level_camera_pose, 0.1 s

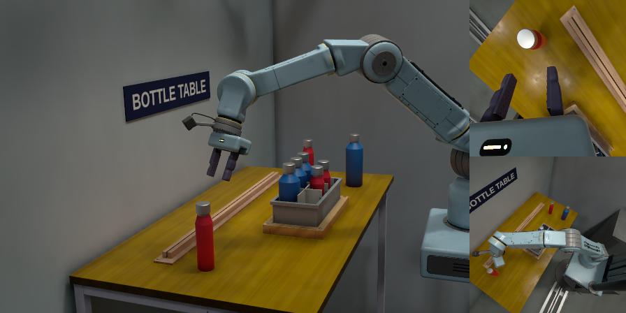R -60 306 1234, -34 90 -27, -62 0 79, 46. Base. Camera 515, -1 22 98, 100 4 0
R485577558466590473438500579046 B500500500

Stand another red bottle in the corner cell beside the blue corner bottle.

R477579550468590470432500574046
